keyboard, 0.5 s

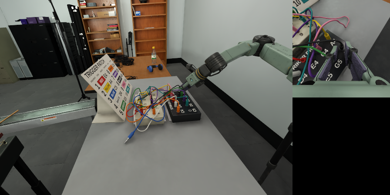R 192 366 736, -45 74 50, 76 2 65, 20. Base. Camera 447, -3 49 87, 100 6 0

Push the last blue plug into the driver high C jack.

> d25 r54 s30
